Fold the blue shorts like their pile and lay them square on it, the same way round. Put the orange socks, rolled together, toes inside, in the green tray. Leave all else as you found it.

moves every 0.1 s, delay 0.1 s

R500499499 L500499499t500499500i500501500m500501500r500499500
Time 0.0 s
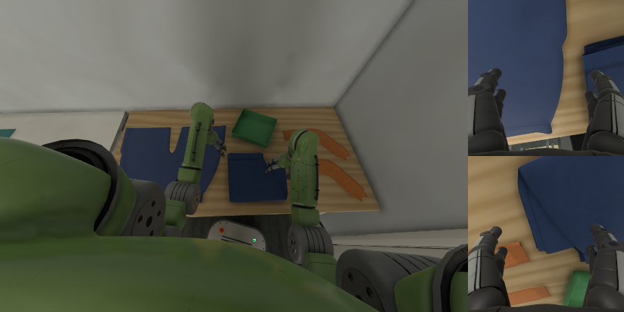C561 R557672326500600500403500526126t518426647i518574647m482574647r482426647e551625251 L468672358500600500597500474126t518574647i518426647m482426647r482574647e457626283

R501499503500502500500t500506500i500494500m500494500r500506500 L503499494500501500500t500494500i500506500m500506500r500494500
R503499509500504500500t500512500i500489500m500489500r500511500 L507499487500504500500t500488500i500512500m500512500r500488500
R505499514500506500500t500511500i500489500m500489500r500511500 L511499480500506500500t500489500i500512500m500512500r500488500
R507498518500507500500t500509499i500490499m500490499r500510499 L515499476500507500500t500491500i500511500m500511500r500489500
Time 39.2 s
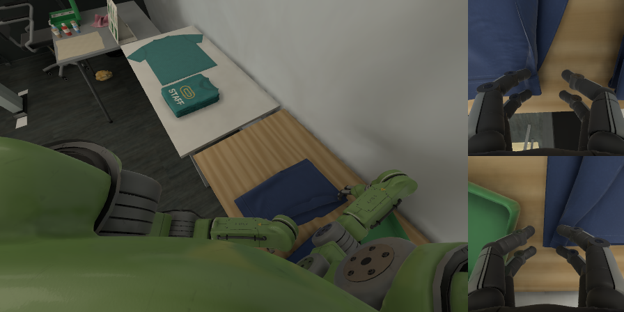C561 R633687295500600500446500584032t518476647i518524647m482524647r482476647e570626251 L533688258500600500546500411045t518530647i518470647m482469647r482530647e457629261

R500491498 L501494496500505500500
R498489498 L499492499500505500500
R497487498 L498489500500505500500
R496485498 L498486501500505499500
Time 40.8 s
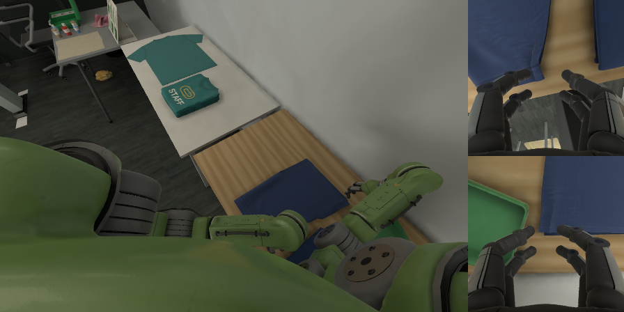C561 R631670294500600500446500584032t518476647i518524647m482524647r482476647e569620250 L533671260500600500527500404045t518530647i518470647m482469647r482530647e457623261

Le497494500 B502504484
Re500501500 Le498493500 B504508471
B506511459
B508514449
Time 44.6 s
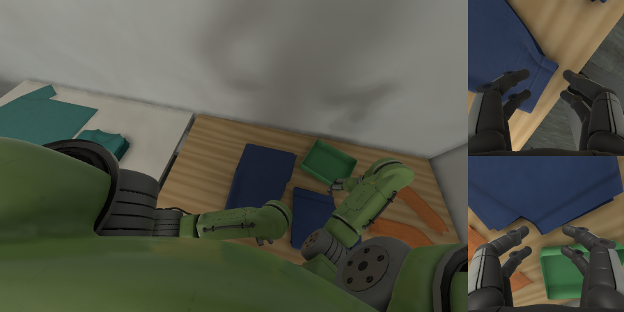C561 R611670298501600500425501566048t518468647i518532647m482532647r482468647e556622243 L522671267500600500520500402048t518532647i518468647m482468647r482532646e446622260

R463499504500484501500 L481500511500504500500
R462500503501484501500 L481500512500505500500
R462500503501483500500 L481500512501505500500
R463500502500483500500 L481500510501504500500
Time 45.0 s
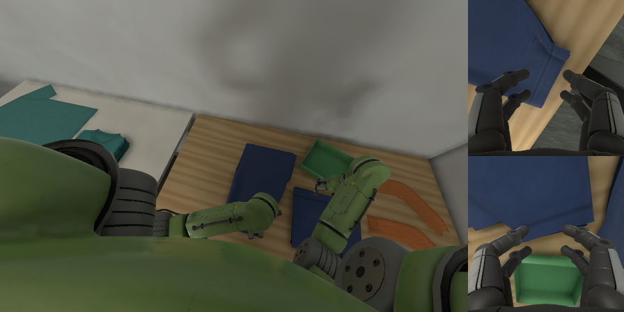C561 R595670299500600500412500547048t518468647i518532647m482532647r482468647e550622237 L515671272500600499513499401048t518532647i518468647m482468647r482532646e439622258

R464500501500483501500 L482500509500505500500e487503494
R500500499500500500500 L500500500500500500500
L500500500
hold
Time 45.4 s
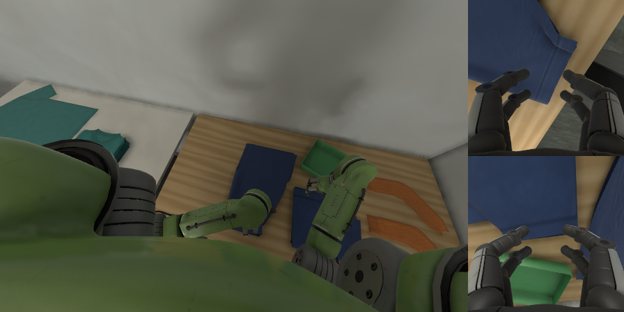C561 R591670300501600501408501539048t518468647i518532647m482532647r482468647e550622236 L512671274500600500511500401048t518532647i518468647m482468647r482532646e438622257

R499500499
hold
hold
R496500506500499500500 L497500500500501500500
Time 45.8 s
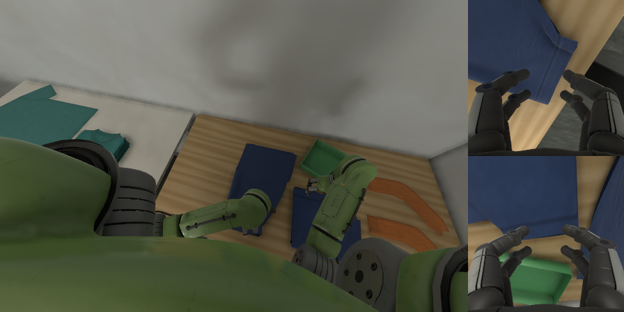C561 R591670300501600500408501539048t518468647i518532647m482532647r482468647e550622236 L512671274500600500511500401048t518532647i518468647m482468647r482532646e438622257

R493500514500497501500 L493500500500502500500
R491500520500496501500 L490500501500503500500
R489500522500496500500 L489500502500503500500
R486500521500496500500e503500507 L489500502500503500500e492504496
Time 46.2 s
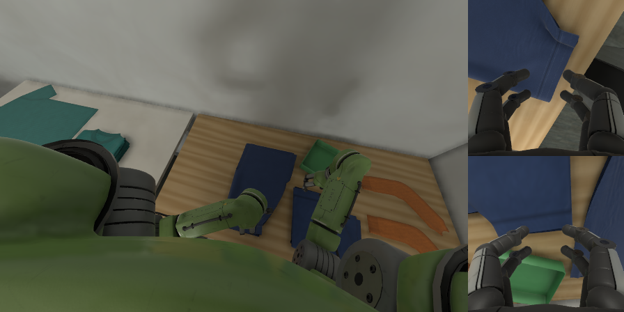C561 R587670308501600500406501535048t518468647i518532647m482532647r482468647e552622241 L508671274500600500507500400048t518532647i518468647m482468647r482532646e434622256

R483500519500495501500e501498505 L488500502500504500500e492506496
R478500514500492501500 L487500501500505500500
R473499510500489500500 L486500502500505501500
R468500509500486500500 L486501502500505500500
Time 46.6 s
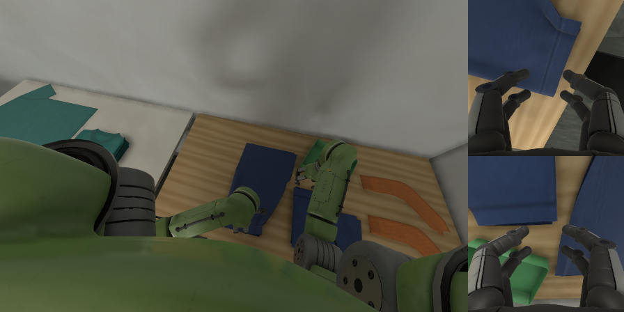C561 R578669314500600499403501524048t518468647i518532647m482532647r482468647e552621243 L503671275500600500501500400048t518532647i518468647m482468647r482532646e430622254

R464500509500484501500 L486501502500505500500
R462500509501483501500 L485501502500506500500
R462500509501483501500 L486501502500506500500
R465500508500483500500 L488502501500506500500
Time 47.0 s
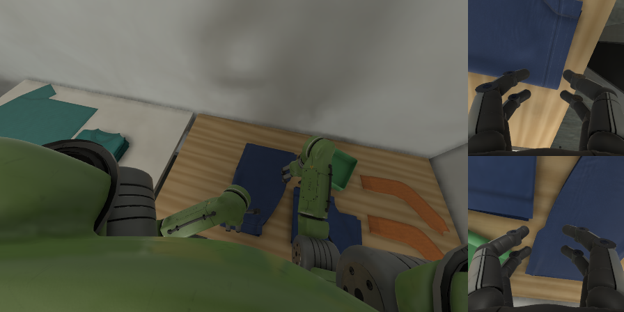C561 R562670318500600500400500500048t518468647i518532647m482532647r482468647e551621244 L497671276501600500492500400048t518532647i518468647m482468647r482532646e426621251

R469500506500483500500 L491502501500506501500
R471501501500483501500 L492502501501505501500
R471502494500483501500 L493502500501504500500
R471502487500483501500 L493502499500503500500
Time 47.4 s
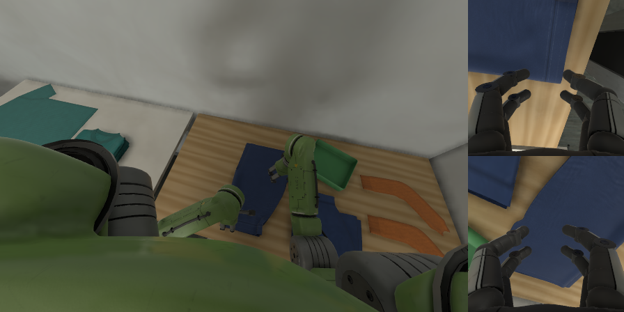C561 R549670319501600499403500474048t518468647i518532647m482532647r482468647e549621243 L493672277500600500485500401048t518532647i518468647m482468647r482532646e423621248

R471502480500483501500 L494502498500503500500
R473502475500483501500 L494502498500503500500
R476502472500483501500 L495502498500503500500
R482503472500483500500 L497503498500503500500
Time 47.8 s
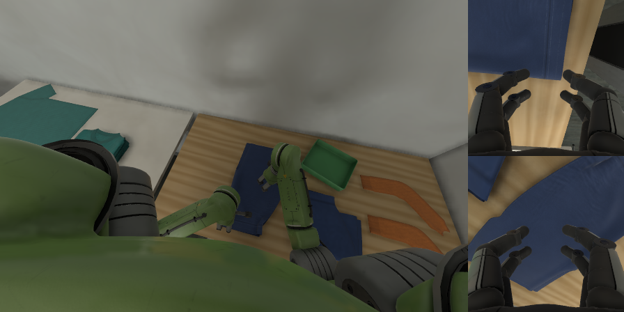C561 R538671309500600500413500451048t518468647i518532647m482532647r482468647e550621235 L491673276500600500480500402048t518532647i518468647m482468646r482532646e421621247

R486504472500483500500 L499503497500503500500
R489504472500483501500 L499503497
R490504471500483501500 L499503497500501500500
R490504470499483500500 L499504497500501500500
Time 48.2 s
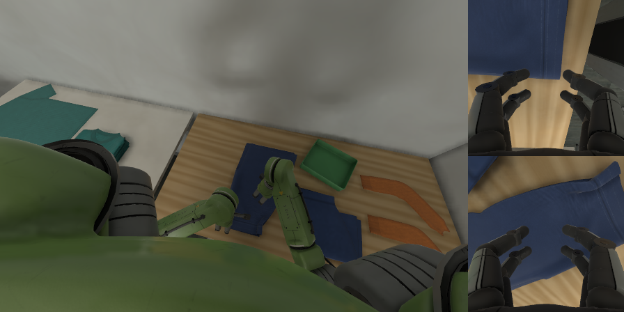C561 R532673297500600501428500430048t518468647i518532647m482532647r482468647e553620224 L490675275500600500477500403048t518532647i518468647m482468647r482532646e419621247

R490504469499483500500 L499504497500501500500
R491505468500484500500 L499504497500501500500
R491506468500484501500 L499505497
R492507469499484501500 L499505497500501500500
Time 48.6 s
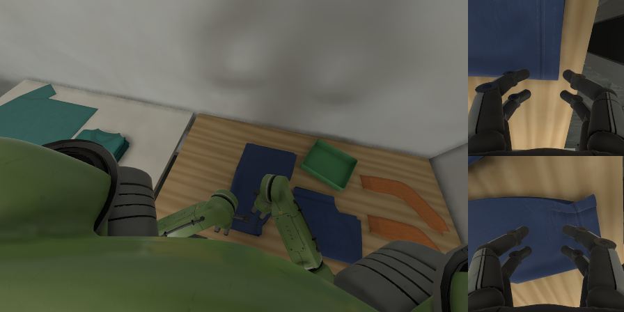C561 R528675284500600501448501415048t518468647i518532647m482532647r482468647e560619214 L490677274500600500476500403048t518532647i518468647m482468647r482532646e418621248

R493507471499485500500e510497491 L499505497e499522503
R493508473500488500500 L500507497
R494510475500490500500 L501508497
R494512478500492501500 L499509497
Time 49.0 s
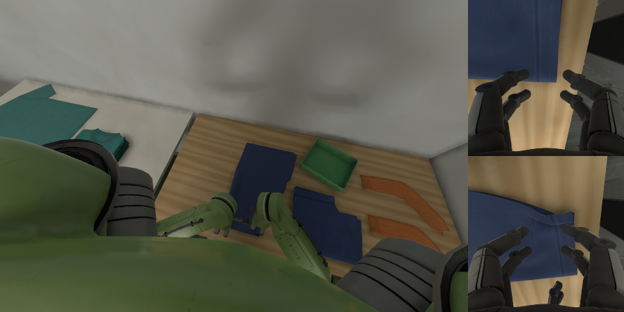C561 R525678272501600500465501406048t518468647i518532647m482532647r482468647e568619209 L490679273501600500475500403048t518532647i518468647m482468647r482532646e417627249

R494512480499493501500 L499510498
R495512482499494500500 L499510498
R496511484500495500500 L499509498
R498507490500496500500 L500506498
